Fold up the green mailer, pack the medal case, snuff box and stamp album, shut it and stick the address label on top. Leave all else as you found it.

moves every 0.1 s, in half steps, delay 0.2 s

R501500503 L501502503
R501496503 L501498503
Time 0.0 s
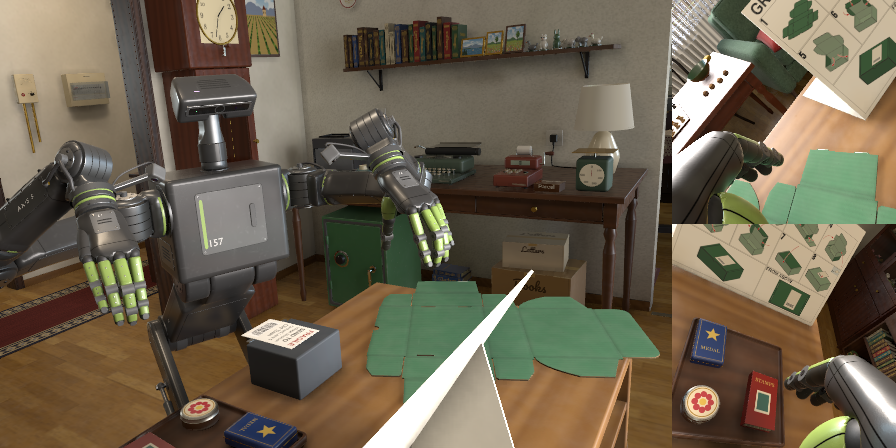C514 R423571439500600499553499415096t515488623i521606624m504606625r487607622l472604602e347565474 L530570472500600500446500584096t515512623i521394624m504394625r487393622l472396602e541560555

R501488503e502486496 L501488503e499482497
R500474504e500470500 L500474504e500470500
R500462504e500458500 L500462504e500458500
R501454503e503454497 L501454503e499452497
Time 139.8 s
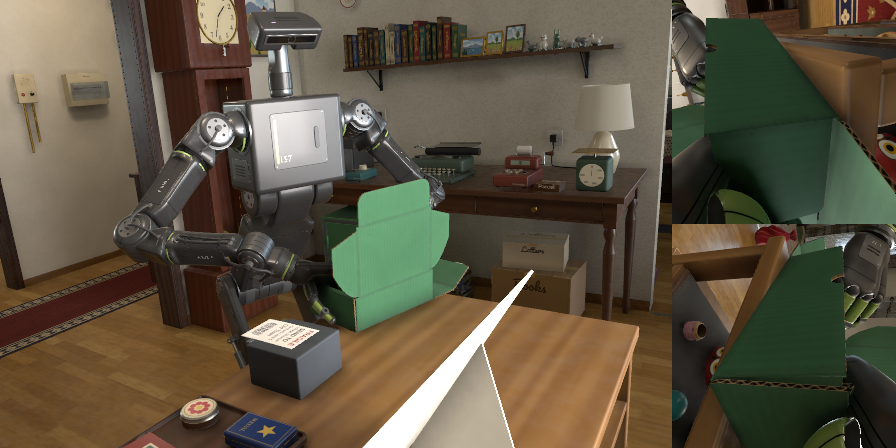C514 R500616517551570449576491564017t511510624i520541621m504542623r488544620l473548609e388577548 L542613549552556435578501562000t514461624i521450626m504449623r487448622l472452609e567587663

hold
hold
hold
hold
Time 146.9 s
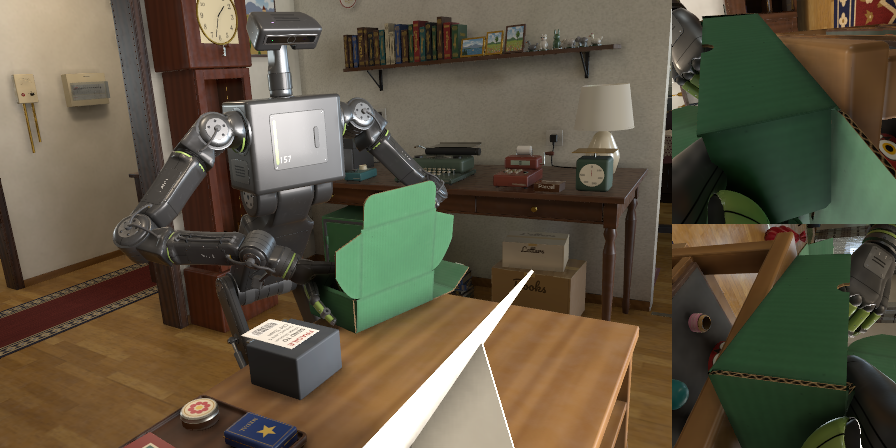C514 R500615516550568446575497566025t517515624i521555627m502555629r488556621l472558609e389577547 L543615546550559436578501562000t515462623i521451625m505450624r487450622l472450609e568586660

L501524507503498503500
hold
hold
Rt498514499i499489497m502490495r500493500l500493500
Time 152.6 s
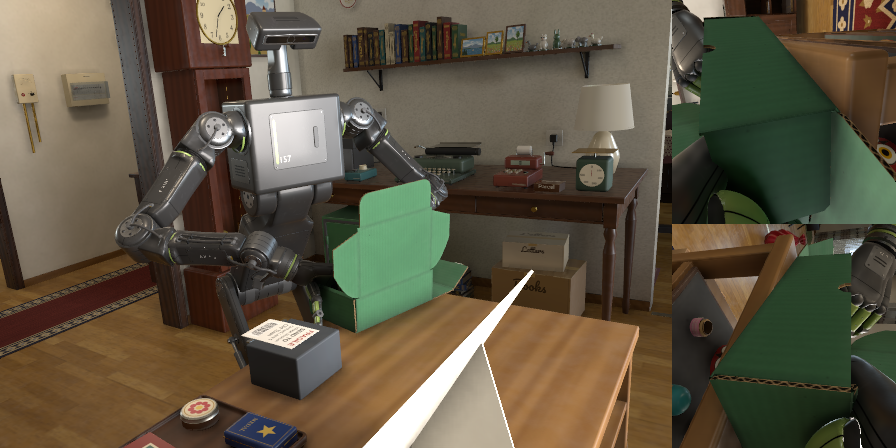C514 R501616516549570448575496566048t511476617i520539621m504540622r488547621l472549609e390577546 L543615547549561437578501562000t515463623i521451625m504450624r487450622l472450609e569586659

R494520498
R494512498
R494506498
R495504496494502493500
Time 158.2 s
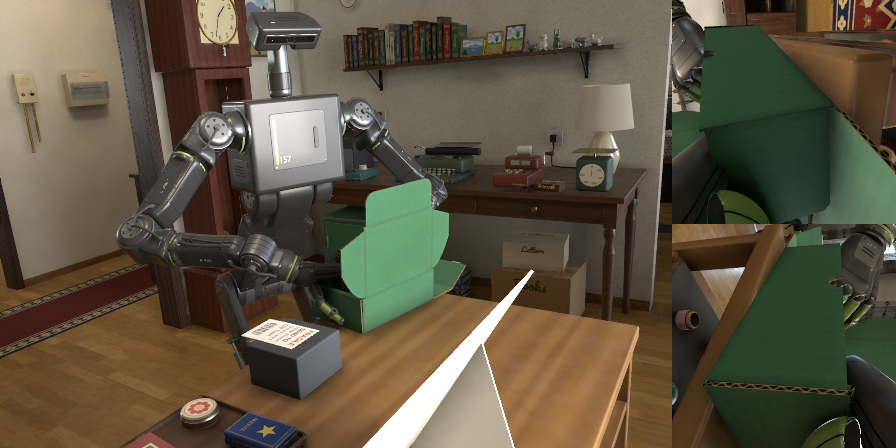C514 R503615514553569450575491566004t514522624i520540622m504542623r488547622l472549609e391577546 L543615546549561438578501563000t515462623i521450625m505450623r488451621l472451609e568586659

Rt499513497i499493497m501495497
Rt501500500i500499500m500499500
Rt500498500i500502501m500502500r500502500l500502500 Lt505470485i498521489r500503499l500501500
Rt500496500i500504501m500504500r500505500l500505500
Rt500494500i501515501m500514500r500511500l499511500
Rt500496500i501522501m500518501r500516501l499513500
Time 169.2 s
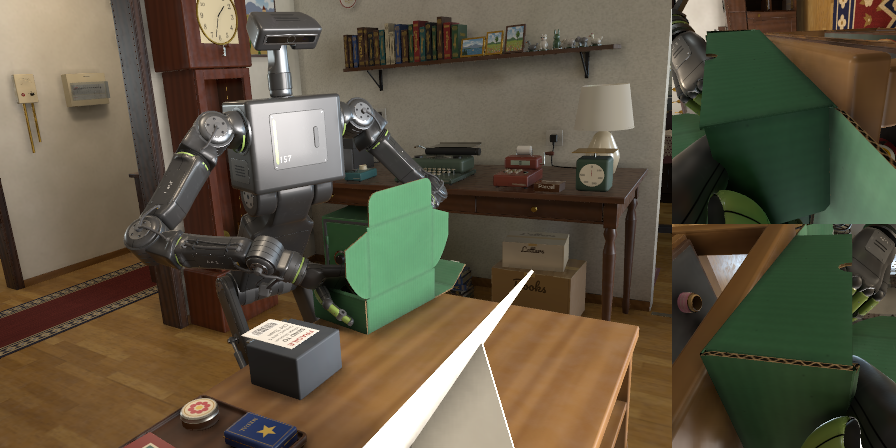C514 R506615510555566448571496570008t514525623i520547620m505550621r488554620l472557609e396578544 L543615547550561439577501563000t515462623i521450625m505450624r488452622l473452609e568586659

R500538500 Lm500503498l500501499
Rt503508498i500499499
R499538502t504508499
Rt504508499
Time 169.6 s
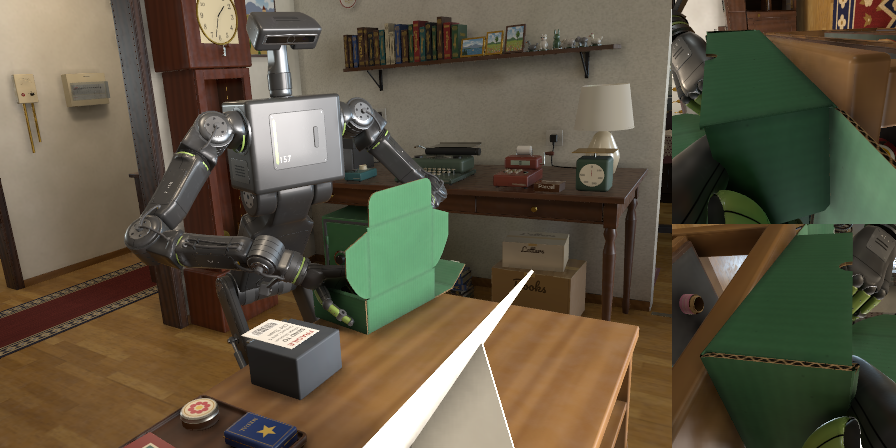C514 R506615510553567449572496570008t513526623i520548620m505550621r488554620l472557609e396578543 L543615547550561439577501563000t515462623i521450625m505450624r488452622l472452609e568586659

Ri500498499
hold
R499536502t505505499i500501500m500503501r500503500l500503500
R499530502t505504500i500516504m500514503r500509501l499514500
R499524502i501521504m500517503r500510501l500514500
R499516502t504504500i501518504m499514503r500511501l500510500
R499508502t503504500i501508502m499508502r500509501l501504500
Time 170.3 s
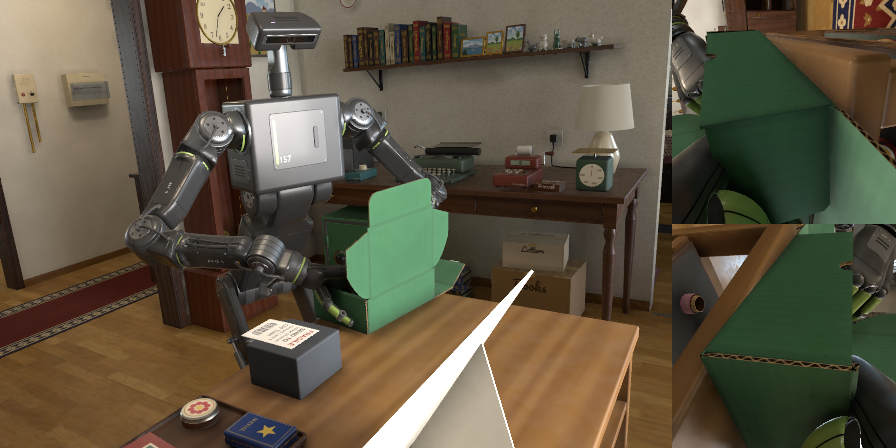C514 R506615510553567449572497570013t515526623i519552621m505554622r488557620l472562610e396577543 L543615547550562439577501564000t515462623i521450625m504450624r488452622l472452609e568586659

R499502502
R498496504t502503500
R500492504t500503500
R501488503t499503500
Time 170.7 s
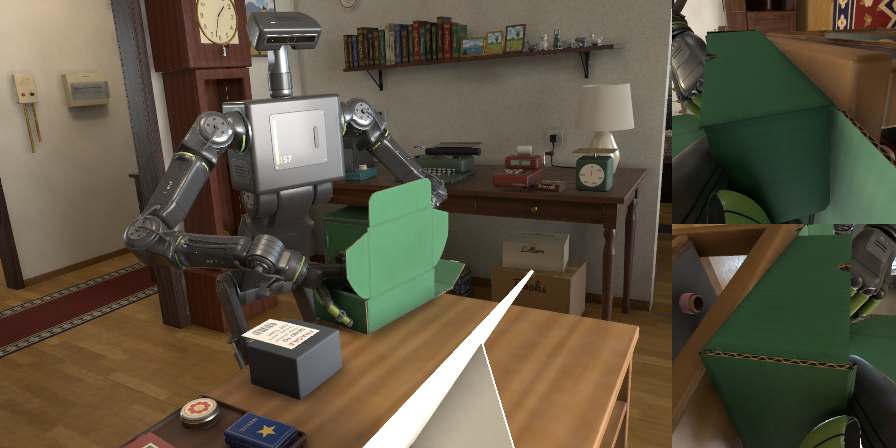C514 R506614509554566448571497570029t517525624i521570625m504569625r488569621l473572610e396577543 L543615547549562439577501563000t515462623i521450625m504450623r488452622l472452609e568586659

R501490503t498503499
hold
Rt497503499i501499500
hold
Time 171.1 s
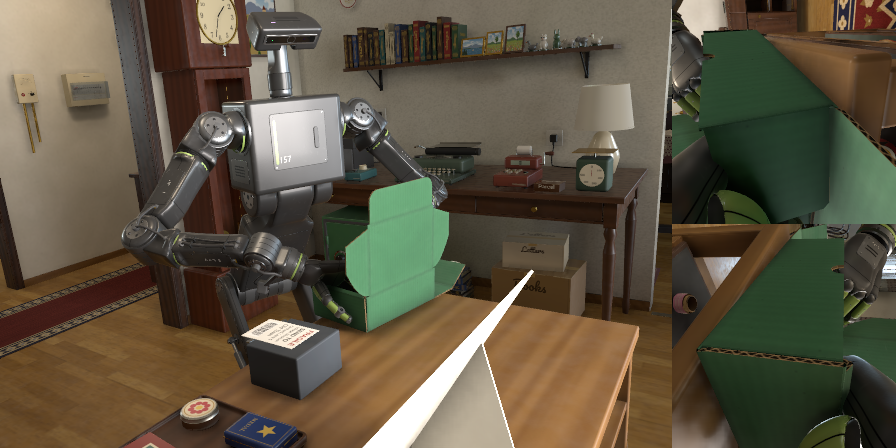C514 R506612510556565449570496571031t518524625i521570626m504569625r488570621l473572610e395577543 L543615547549561438578501563000t515462623i521450625m504450623r488452621l472452608e568586660

Rt497503499
hold
R502502501t497503499i500498499
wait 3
Ri500493500m500493501r499493502l499490500 Lt502472487i497525486m500503499l499500500
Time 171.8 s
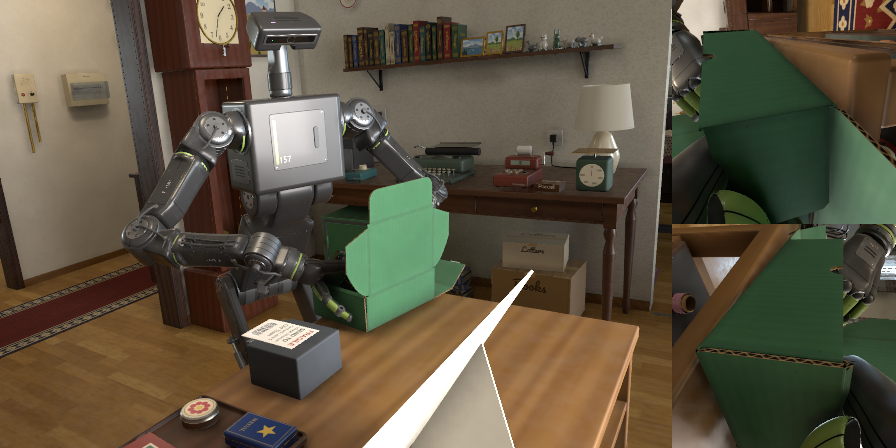C514 R506612510557564449570495571031t515524624i522570625m504569625r488570621l473572610e395577544 L543615547549561438578501563000t515462623i521450625m504450623r488452621l472452608e568586660

hold
Ri500495501m500492501r499492500l499490500
R503502499t499504499m500491499r500491498l501493499 Ll501500500
Ri500499500
Rt499503500i500497500m500492498l501498500
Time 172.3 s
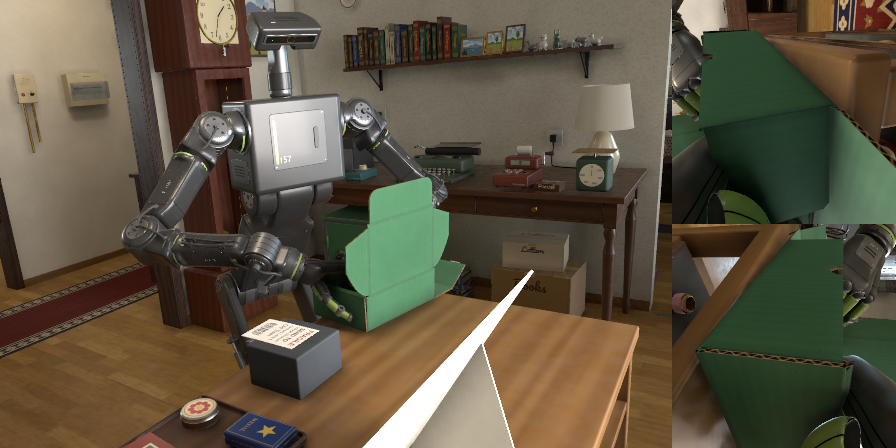C514 R506612510557564449570495571025t514524624i522565626m504562626r487563623l472563610e395577544 L543615547549561438578502563000t515462623i521450625m504450624r488452621l472452608e568586660

Rm501490497
hold
hold
hold
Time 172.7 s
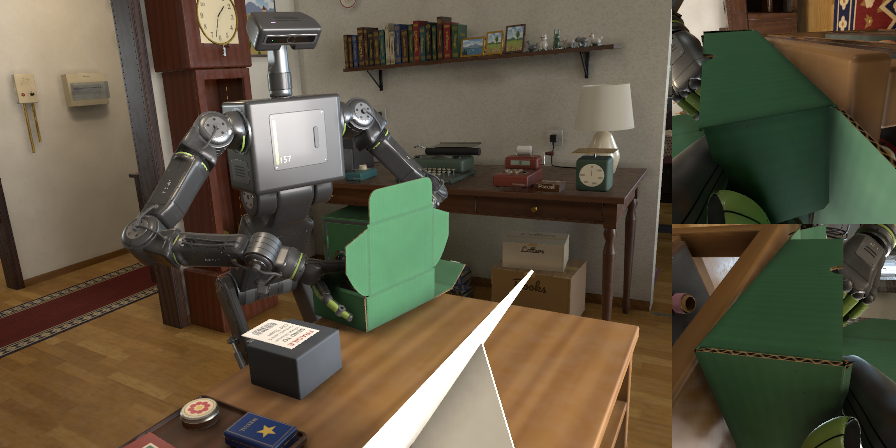C514 R506612510557564449570495571020t514524624i522563626m504555626r487556621l473558609e395577543 L543615547549561438578502563000t515462623i521450625m504450624r488452621l472452609e568586660

hold
R502506501
R502518501
R502528501
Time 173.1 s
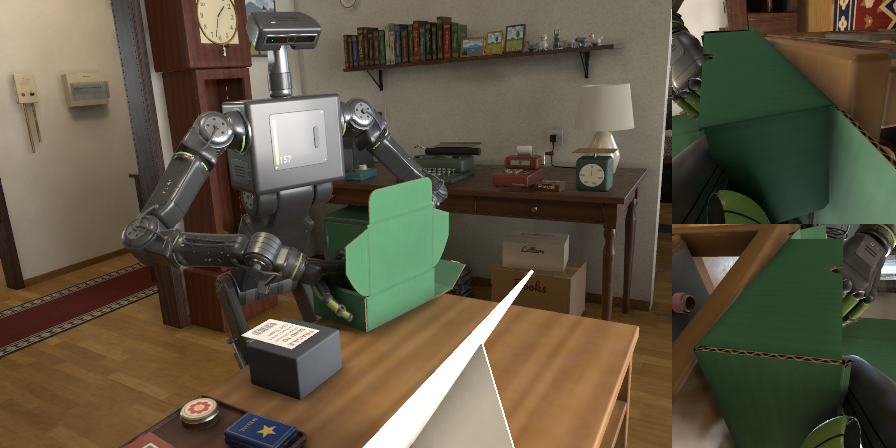C514 R506612510557564449570495571018t514524625i522562626m505552625r487556621l473558609e395577543 L543615547549561438578501563000t515462623i521450625m504450624r488452621l472452609e568586660

R502530501
R500532500
R500528500
R500524500m499509502
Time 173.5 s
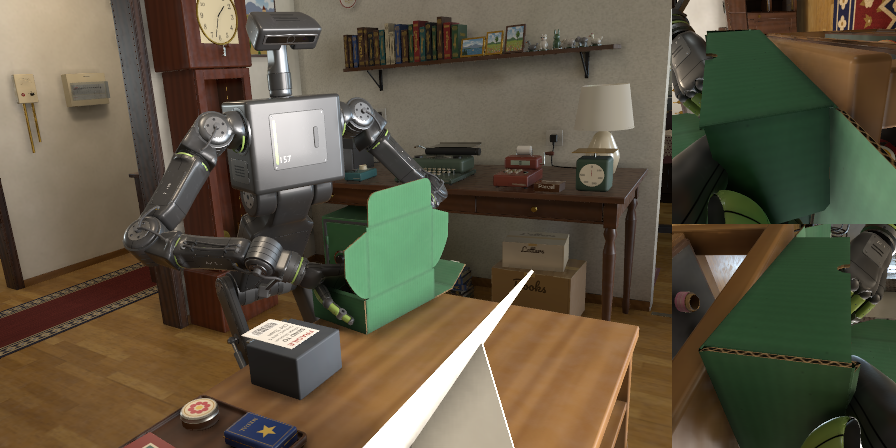C514 R507614510557564448570495571018t513523625i522562626m505550624r487556621l473558609e395578544 L543615547549562438578501563000t515462623i521450625m504450624r488452622l472452609e568586659

R500522500m498509501
R500520500m498509502
Rm500501500
Rm501498500
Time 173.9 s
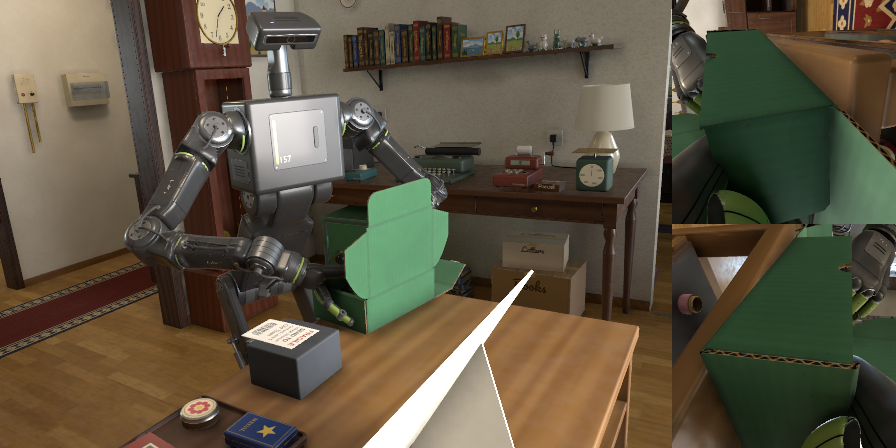C514 R506615510555566449571496571021t512523624i522562626m504557625r487556621l473558609e396578544 L543615547549562438577501563000t515462623i521450625m504450624r488452622l472452609e568586659

Rm501496500
hold
Rm500499500
hold
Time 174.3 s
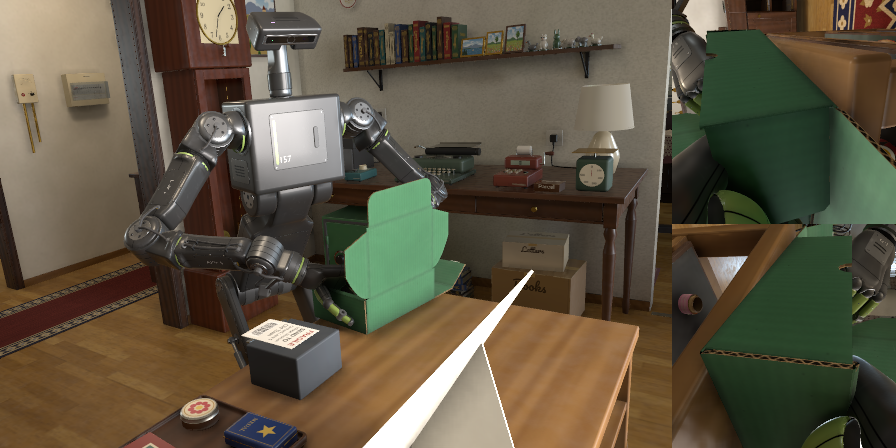C514 R506615510555566449571496571021t512523624i522562626m504557626r487556621l473558609e396578544 L543615547549562438577501563000t515462623i521450625m504450624r488452622l472452609e568586659

hold
Ri499488497m501493495r501491495l502494497
Ri499486495
Ri499488496m500494496l502494497
Rm500496498r501498499
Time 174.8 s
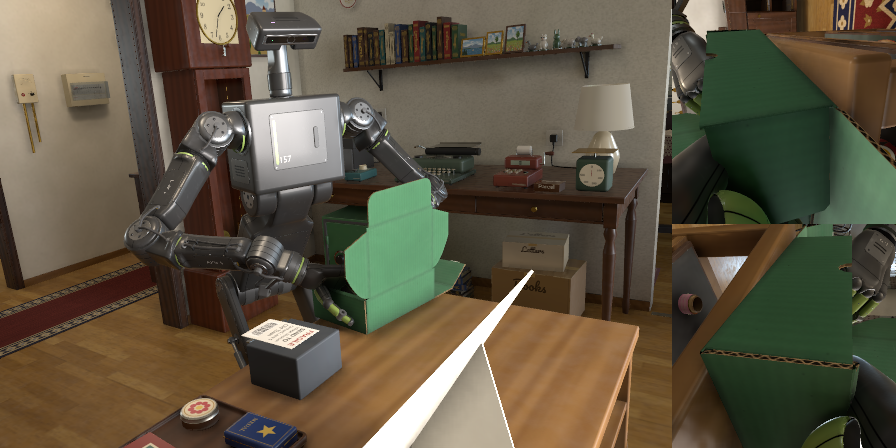C514 R506615510555566449571496571015t512523624i521555625m505552623r488551618l474555608e396578544 L543615547549562438577501563000t515462623i521450625m504450624r488452622l472452609e568586659

Ri499494497m500495496r501497498
Ri499492496m500494495r501496498
Ri500491495m500493494r501496497 Lt503473488r500502499l502501500
Ri500491495
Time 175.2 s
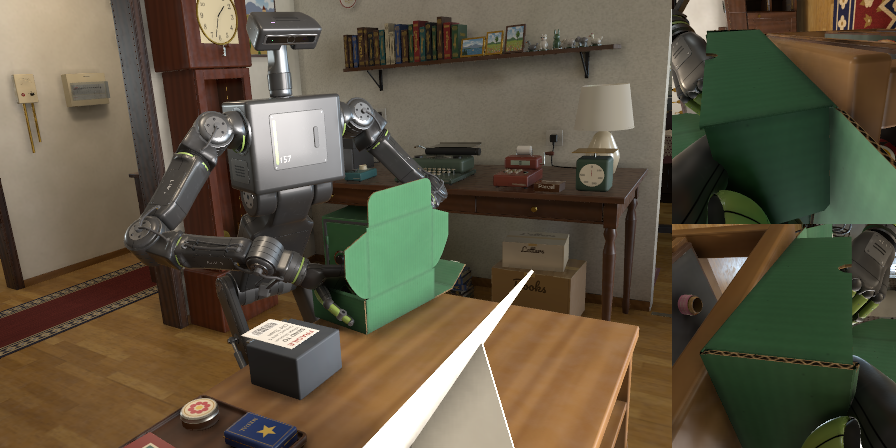C514 R507615510555566449570496571011t512523625i520549622m504549620r489548617l475551606e396578544 L543615547549562438577501563000t515462623i521450625m504450624r488452622l472452609e568586659

Ri500491495
hold
hold
hold
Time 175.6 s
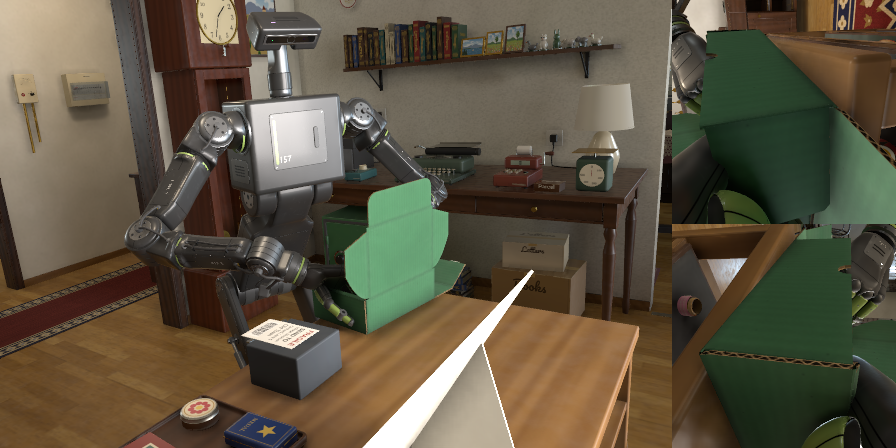C514 R507615510556566450570495572010t512522625i522547621m503547618r489546615l475551606e396578544 L543615547549562438577501563000t515462623i521450625m504450624r488452622l473452609e568586659

Ri498496496m502494494r500494495l503494496
Ri498495496m502492493r501492494 Ll500501499
Ri498494495m502490491r502490492l502495496
Ri498491494m501489491r504489491l501497497
Ri498489492m500489490l501498497
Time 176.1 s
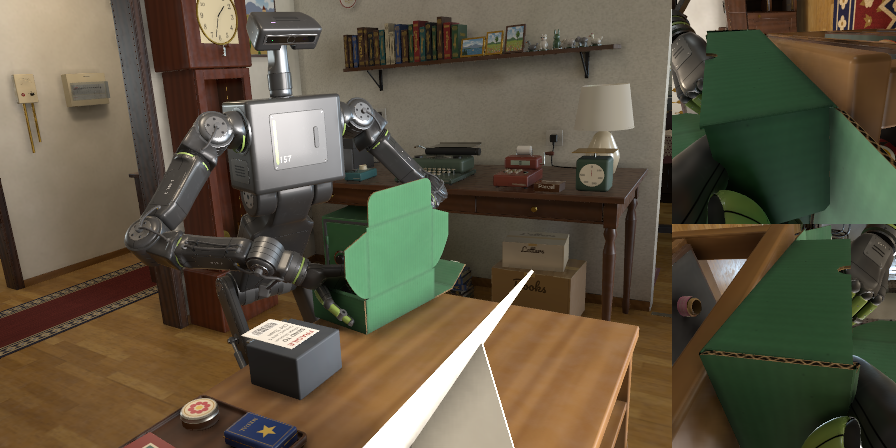C514 R507615510556566450569495572009t512521625i522546619m504545616r487545614l477545602e396578544 L543615547549562438578501563000t515462623i521450625m504450624r488452622l473452609e568586659

Ri499488491m499489490r502489491l501498497
Ri500490492r502490491l501498496
L504522502499502497500
hold
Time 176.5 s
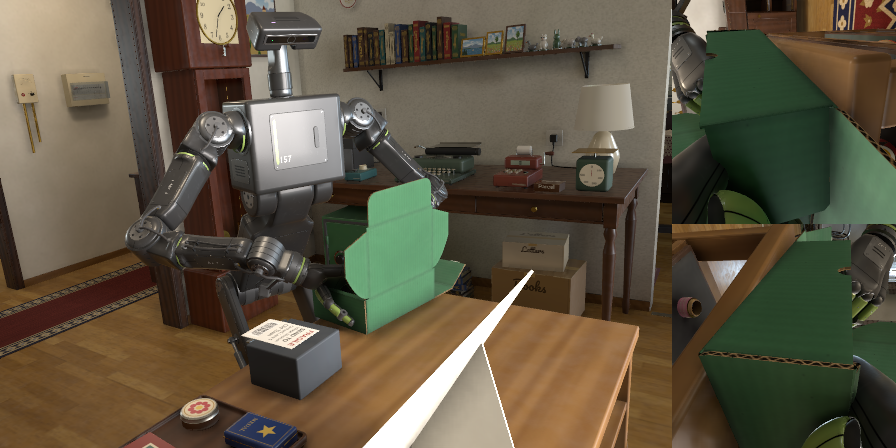C514 R507615511556566450569495572006t512520625i520540615m505541613r489541611l478543599e396578544 L543615547549562438577501563000t515462623i521450625m504450624r488452622l473452609e568586659

Ri500500499m500501499r500499498l500501503
Ri500500498m500501498r500499497l501500502
Rl501499501
Rt499492500i501504504m500506506r500503503l499504504
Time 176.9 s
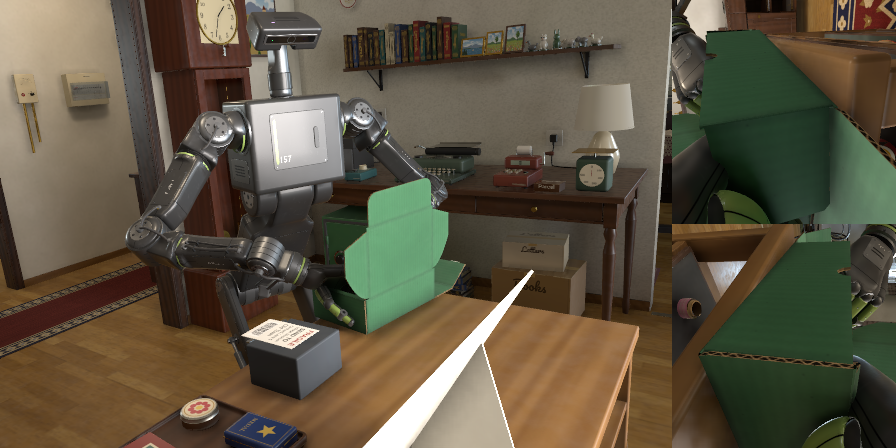C514 R507615511556566451569495572007t512520625i520541615m505542613r489542611l479543599e396578544 L543615547549562438578501563000t515462623i521450625m504450624r488452622l473452609e568586659

Rt498484499i500502503m500506506r500504504l496507505
Rt498483499i501500502m500505505r500504504l495510505
Rt499488499i500501502m501502503r499503504l495507504 Ll499500500
Rt501495499m501499501r499500502l499502502
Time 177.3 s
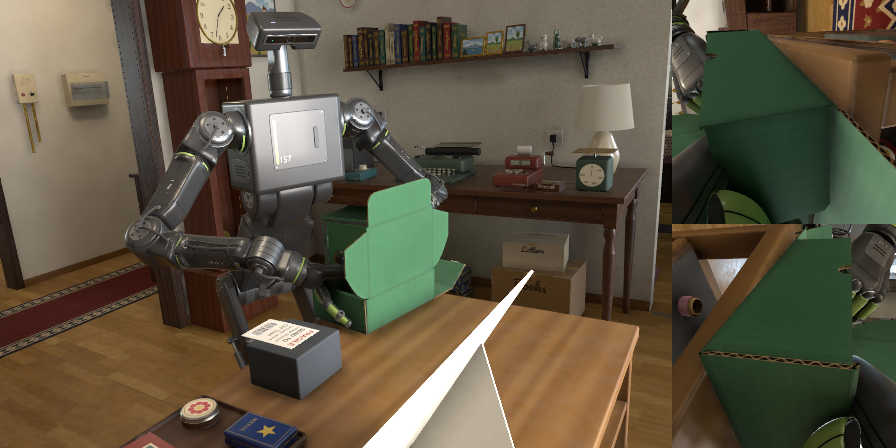C514 R507615510555566449570496571021t511510624i520545618m505548618r488546614l477549603e396578544 L543615547549562438578501563000t515462623i521450625m504450624r488452621l473452609e568586659

Rt503499500i499502502r499499500l501498500
Rt501502500i499502501r500498498 Ll501501500
Rt500506501
Rt499507501
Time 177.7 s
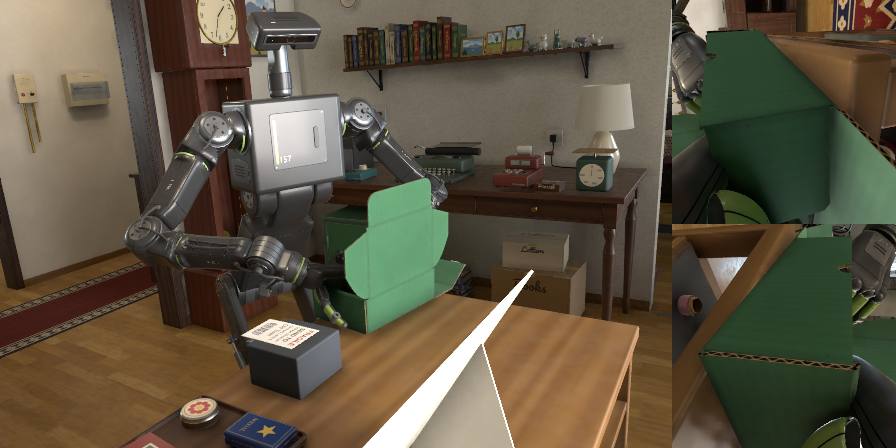C514 R507615510555566449571496571029t512503624i520546620m506548619r487547616l475552606e396578544 L543615547549561438578501563000t515462623i521450625m504450624r488452622l472451609e568586659

hold
Rt500507500
Rt500508500
Rt500507499
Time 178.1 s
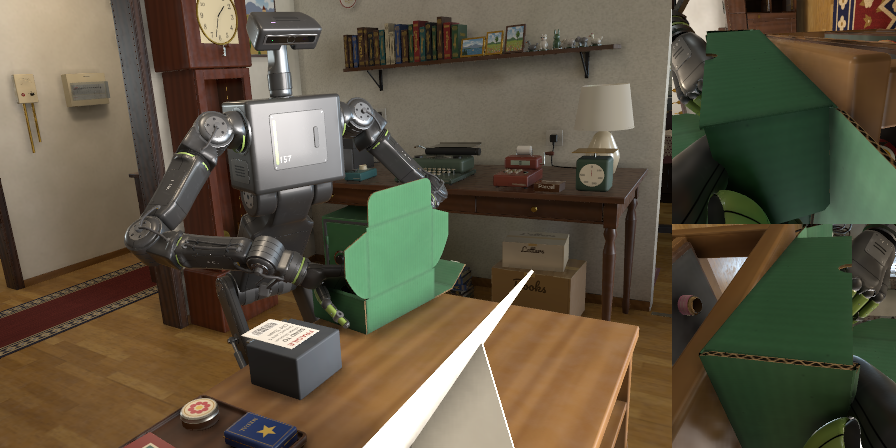C514 R507615510555566449571496571022t511510625i519546620m506548619r487546615l475551605e396578544 L543615547549561438578501563000t515462623i521450625m504450624r488452621l472452609e568586659

Rt499503499
R498510499t499497499
R498504499t498491500
R501500498t498488500
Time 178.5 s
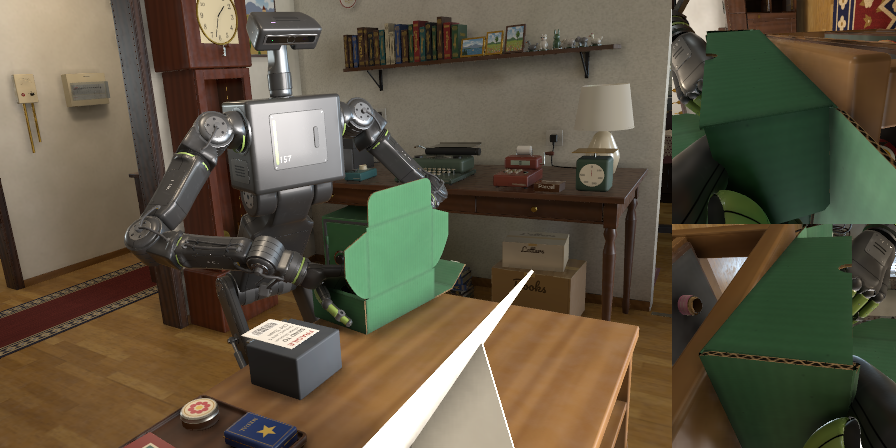C514 R507615510555566449571496571015t511517624i519546620m506548619r487546615l475551605e396578544 L543615547549561438578501563000t515462623i521450625m504450624r488452621l472452609e568586659

R500496500t500495501r500499500
Rt501501501
R500500500t502504500
Rt501503500r500498499
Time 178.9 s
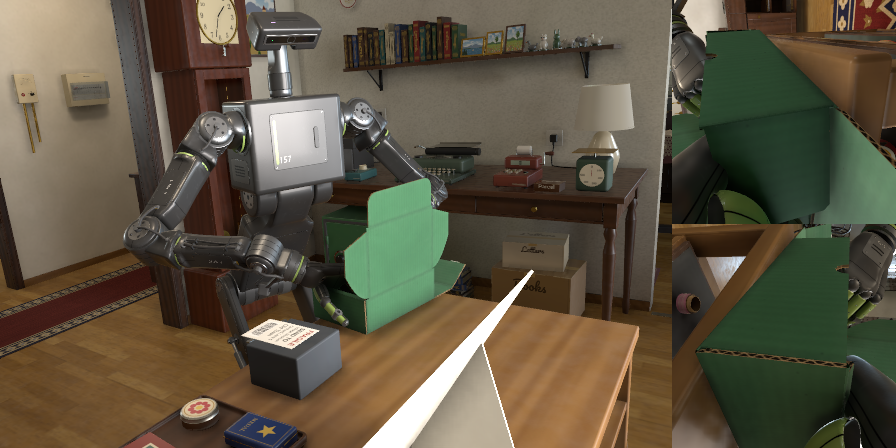C514 R506614510556565449570496571026t509507624i519547620m506548619r487546615l475551605e395578544 L543615546549561438578501563000t515462623i521450625m504450624r488452621l472452609e568586659

R501504498r501498498
R501510498t500501500i501501501
R501514498r501498497
R500522500r501498498
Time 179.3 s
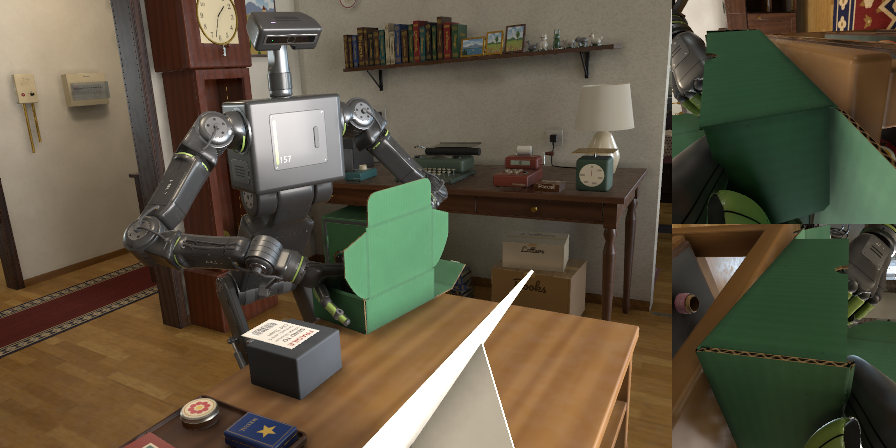C514 R507614510557564449570495571022t511511624i519547620m506548619r487546615l475551605e395578544 L543615547549561438578501563000t515462623i521450625m504450624r488452621l472452609e568586659

R500528500
Rr501498500
R498526499i499500499r500499502
Rr499499502
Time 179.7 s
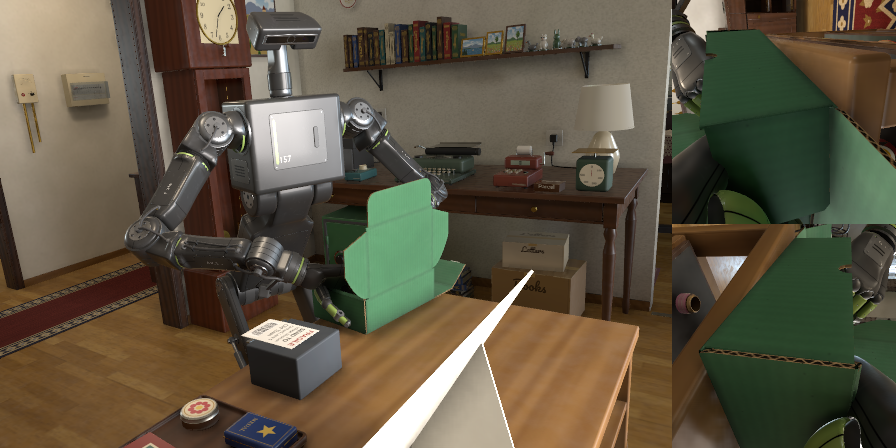C514 R507615510556565449570495571022t511511624i520548621m506548619r488546614l475551605e396578544 L543615547549561438578501563000t515462623i521450625m504450624r488452621l472452609e568586659

Rr499500502
Rr499500501
Rr500500499
R499524497495498496500t499499501i500500501r500500497
R499524497494498498500
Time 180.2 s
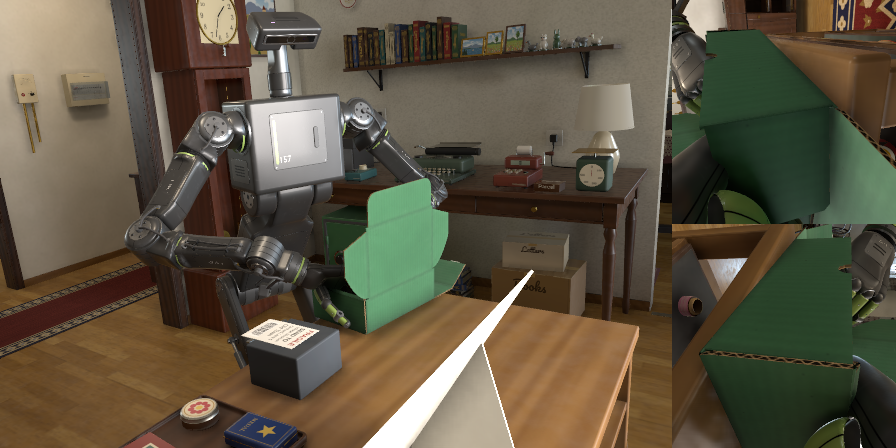C514 R507615510555566450570496571022t511511624i519547620m506548619r486546617l475551605e396578544 L543615547549561438578501563000t515462623i521450625m504450624r488452621l472452609e568586659

hold
hold
R499524497494498498500t500502499i500499499r501499500
Rt501503497i500499498m499498499
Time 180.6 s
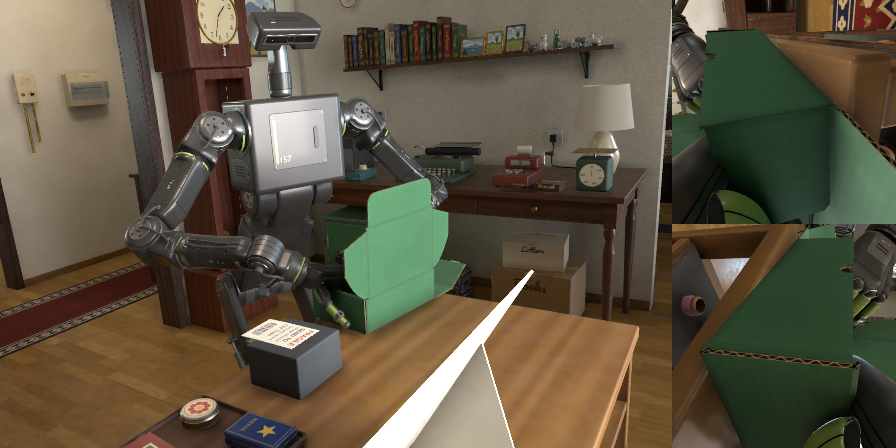C514 R506615510554567449570497571023t510510625i519548621m506548619r486547615l474551605e396578543 L543615547549562438578501563000t515462623i521450625m504450624r488452621l472452609e568586659

R499524497493498497500t501505497r502498501
Rt501505497i500498498m499497499r502497501
R499526497t501500499i500497498m500497498r501497500 Lt502473488r500501500l502501499
R499526497494500498500t500494502i500496499
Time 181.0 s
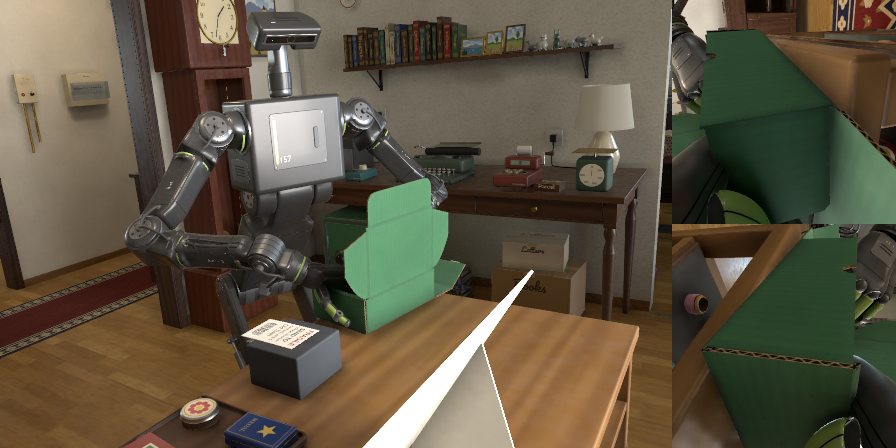C514 R506615510554566448570499571018t511515623i519548620m505548619r488546616l475551605e396578543 L543615547549561438578501563000t515462623i521450625m504450624r488452621l472452609e568586659

hold
hold
R498524495t500501502i500500501m501501501r499501498 Lr500502499l500501500
Rt500503502i501500501r498503499
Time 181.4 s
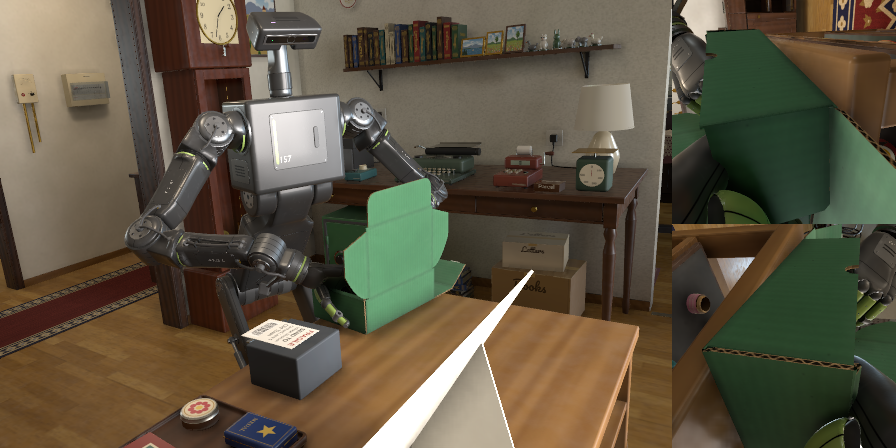C514 R506615510553566448570500571022t511510624i519547620m505547619r488545616l475551605e396578543 L543615547549562438578501563000t515462623i521450625m504450624r488452622l473452609e568586659

Rt501505501r498503499
Rt501505500r499501499
Rt501504498i500498498m500498498r501499500
R499524497t500501497i499497497m499497497r501498500
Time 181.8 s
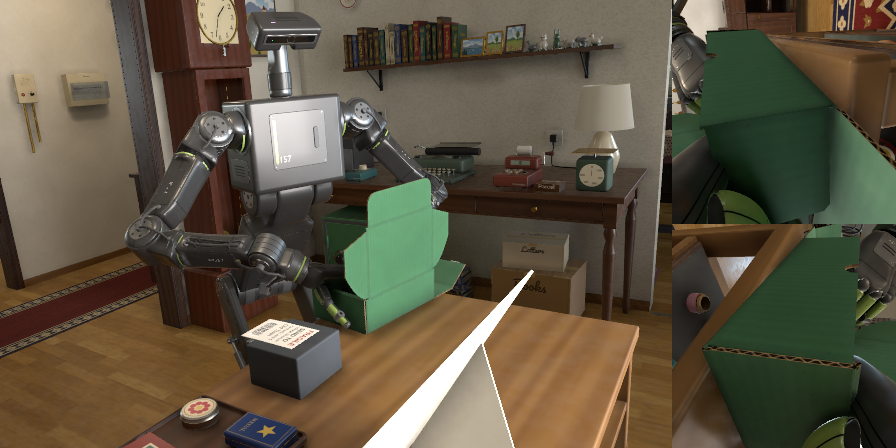C514 R506615510553566447570500571021t511513626i520548622m506549620r486548615l475551605e396578543 L543615547549562438578501563000t515462623i521450625m504450624r487452622l472452609e568586659

R499522497494498498500
R497520497
R497518497494500498500t498493502i500498500m500499500r501498500
R497516497493500497500t499497503i500497500m500498501r501499500
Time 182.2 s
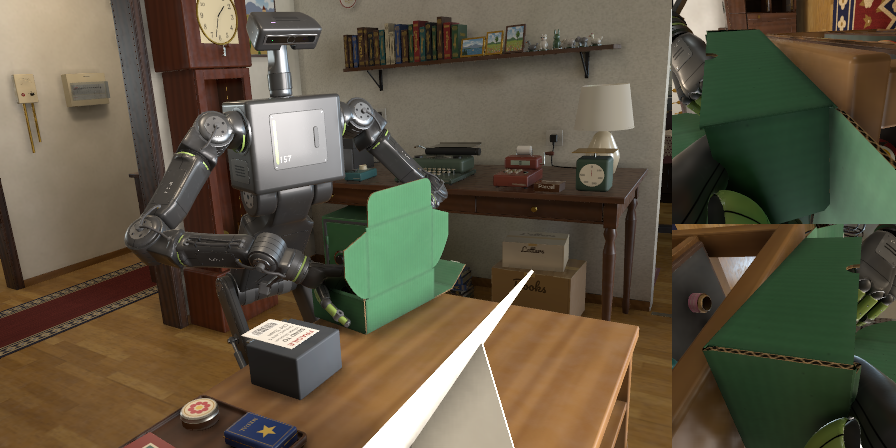C514 R506615510553567447570501571018t512515623i519548620m506548618r487547615l475551605e396577543 L543615547549562438578501563000t515462623i521450625m504450624r487452622l472452609e568586659

R497516497493498497500t500501503i501496500m500497501r501498500
R497518497494498500500t500501502i501494499m500496500r501497499
R498518495494500500500t500502500i500493497m499496498
R496518494494502500500t500500498i499494496m499496496
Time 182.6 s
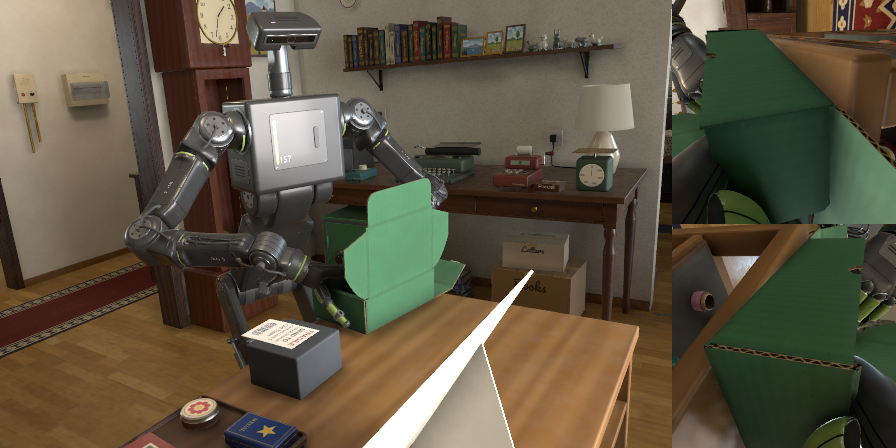C514 R506615510552566446570503572022t510511626i520548622m506548620r488546616l475551605e396577543 L543615547549562438578501563000t515462623i521450625m504450624r487452622l472452609e568586659

R496518494494502500500
R496516494494502500500
R496516494494502500500i501500499m501501500r499501499
R496518494494500500500
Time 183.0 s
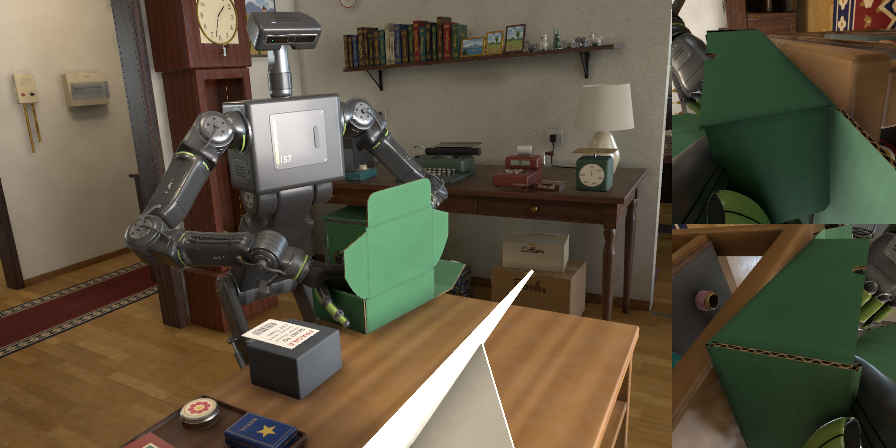C514 R506615510551566445570506572021t510511624i519547621m505547619r488545615l475551605e397577543 L543615547549562438578501563000t515462623i521450625m504450624r487452622l472452609e568586659

R496518494494500500500i502500498m501501499r499501499
R495518496494500500500i501498498m500499498
R497516497i500495497m499497497r501499500
Ri499493498m499495497r502497500
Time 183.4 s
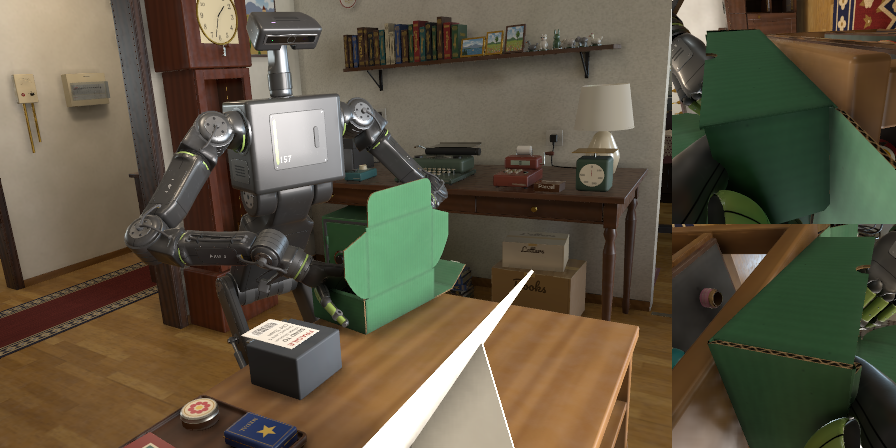C514 R506615509550566443570508571024t510511624i521550621m507549619r486547615l475551605e397577542 L543615547549562438578501563000t515462623i521450625m504450624r487452622l472452609e568586659

hold
hold
Ri499498499m499499501r499500500
Rm499500502r499500499
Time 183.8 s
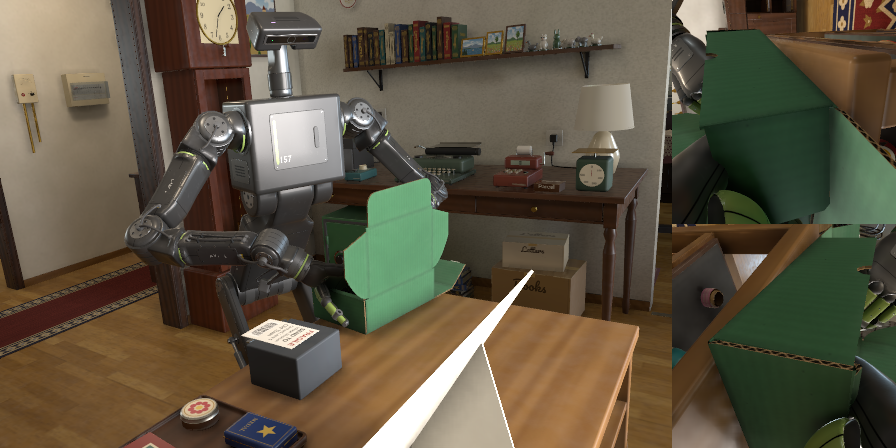C514 R506615509550566443570509571022t510511624i520548621m506547618r488546615l475551605e397577542 L543615547549562438578501563000t515462623i521450625m504450624r487452622l472452609e568586659

Ri499498499m499500503
R498522495r499500499
R498528495i500496498m500499500r500499499
R497534497i500495498m501498497
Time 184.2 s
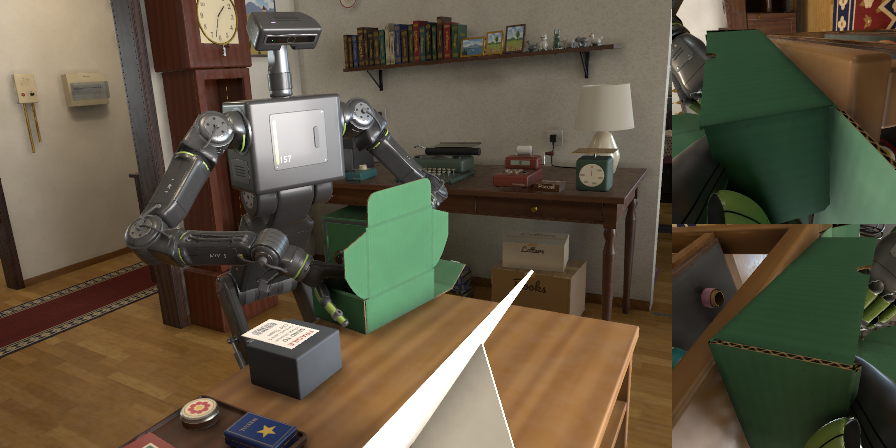C514 R506615509550566443570509571022t510511624i519548621m505548621r487546615l475551605e397577542 L543615547549562438578501563000t515462623i521450625m504450624r487452622l472452609e568586659

R498538495
R496540494
R496540494i501500500m500500499r501500501
R496542494i501501500m499499498
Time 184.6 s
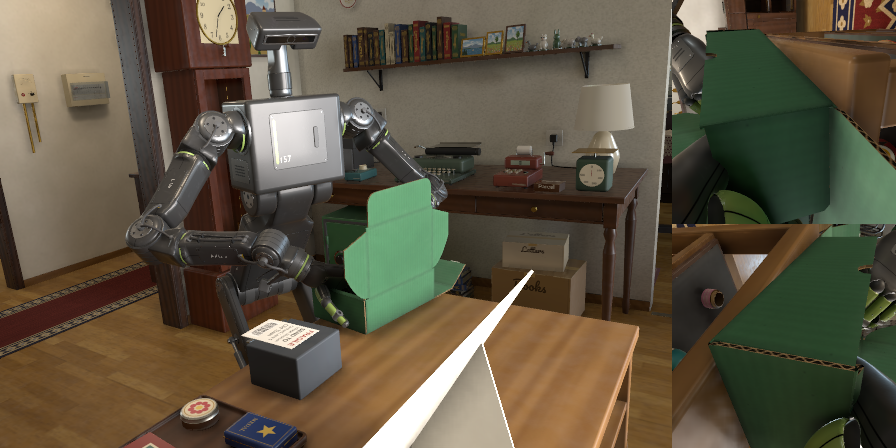C514 R506616509549566444570508571021t510511624i519547621m506547619r486546614l474550605e397577542 L543615547549562438578501563000t515462623i521450625m504450624r487452622l472452609e568586659

Ri501501500
R498542495i502500499m500499499
R498542495i501499499m500498500r500499499
Ri500497499m501498501r500498498
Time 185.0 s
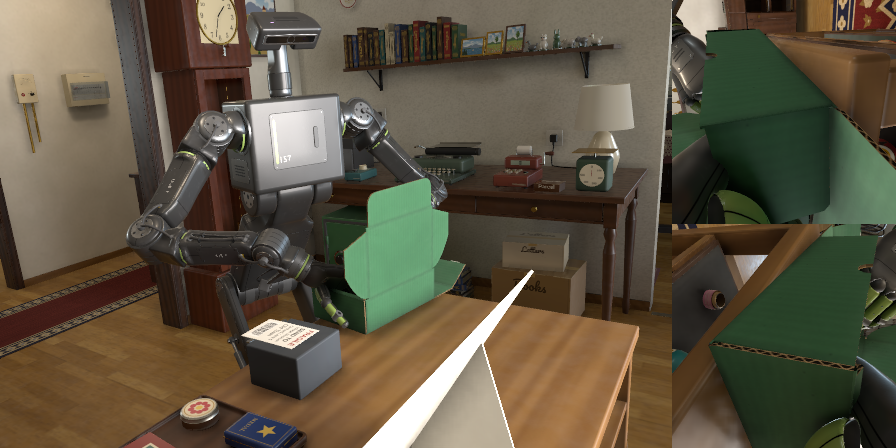C514 R506616509548567444570509571023t510511624i520549621m505548618r487547616l475551605e398577542 L543615547549562438578501563000t515462623i521450625m504450624r487452622l472452609e568586659

hold
Lm500502499
hold
hold
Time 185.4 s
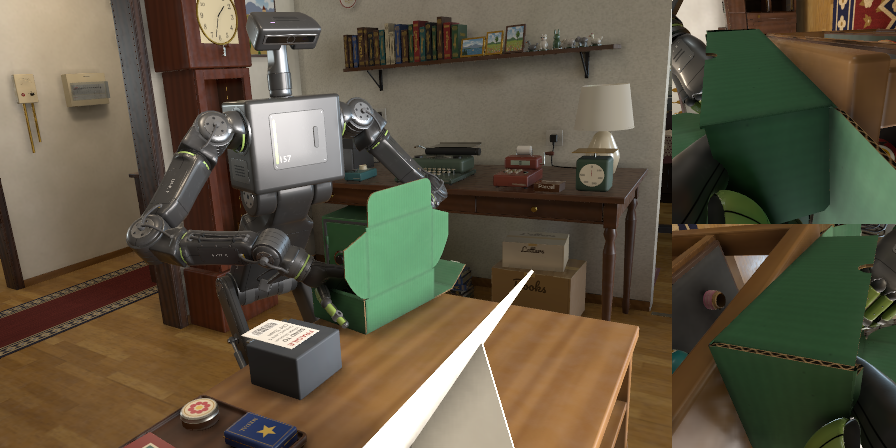C514 R506616509548568444570509571022t510511624i520548621m507547620r487546615l475551605e398577542 L543615547549562438578501563000t515462623i521450625m504450624r487452622l472452609e568586659

R498542495495498491500
R500542496496498490500
R500540496496498488500
R499540497499498487500i499500500m499501499r501500501
R499542497499498487500m499501498
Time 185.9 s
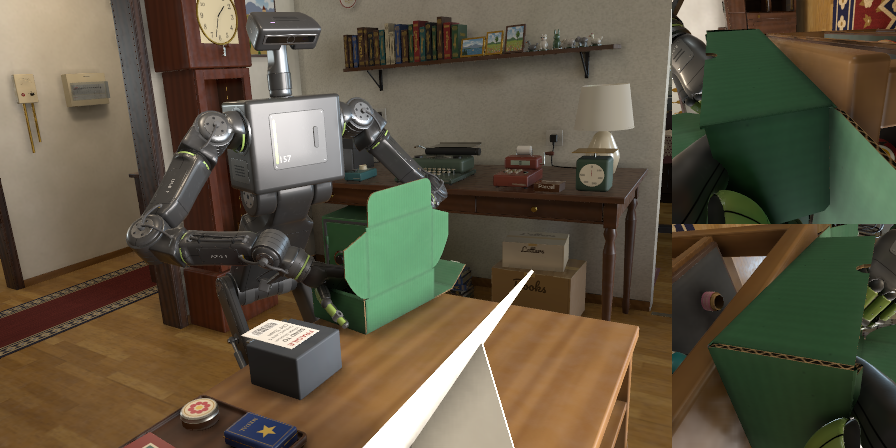C514 R506616510549568445570507571022t510511624i520547621m507547620r487546614l475550605e398577542 L543615547549562438578501563000t515462623i521450625m504450624r487452622l472452609e568586659

R499542497496498488500i499500500
R501540498497498486500i499499500
R501540498497496486500r500499499
R501542498496496488500m500500501r499499499
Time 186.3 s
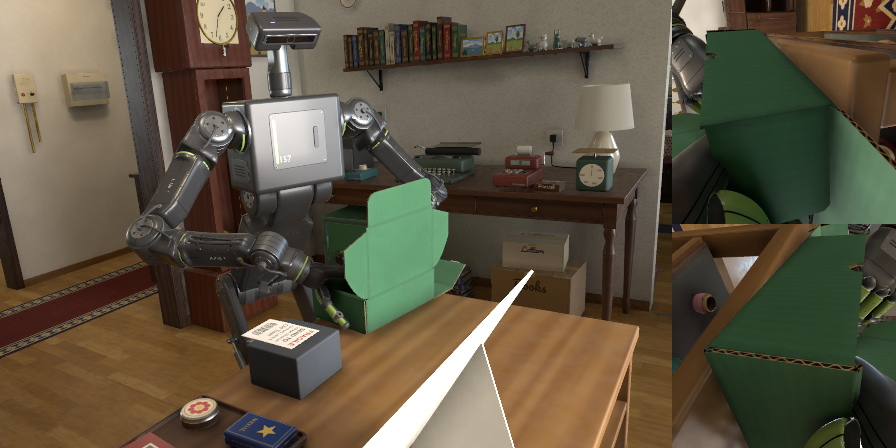C514 R506616510550568447571503570022t510511624i519548621m506548618r488546615l475551605e397577542 L543615547549562438578501563000t515462623i521450625m504450624r487452622l472452609e568586659

Rr499499498
Ri501500500
Ri501501499
Ri502501499m500499500r502498500
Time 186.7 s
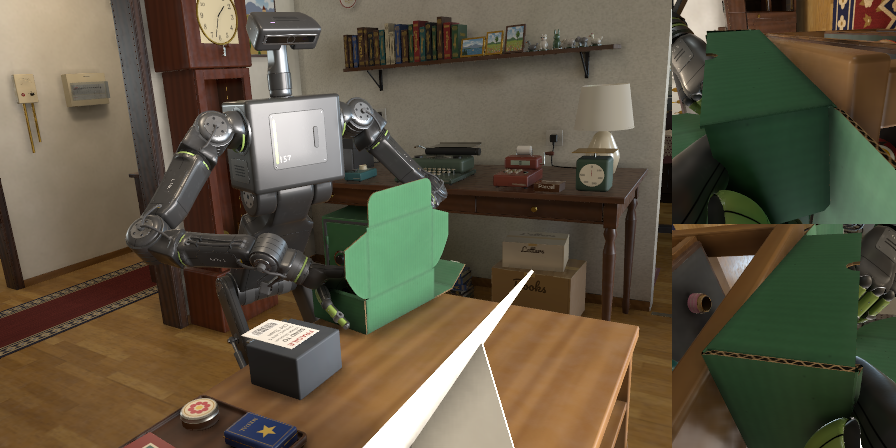C514 R507616510551568447571501570022t510511624i519547621m506548619r487546615l475551605e397577542 L543615547549562439577501563000t515462623i521450625m504450624r487452622l472452609e568586659

hold
Rr502497501
hold
R497544501
